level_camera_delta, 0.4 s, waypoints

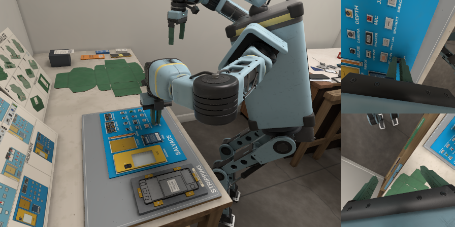R 41 247 986, 0 100 0, -42 0 -91, 110. L -34 486 665, 0 100 0, 94 0 35, 9. Base. Camera 518, 3 56 83, 100 -5 0

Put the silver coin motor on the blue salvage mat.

R500500500 L500504500501501501505 B500500500
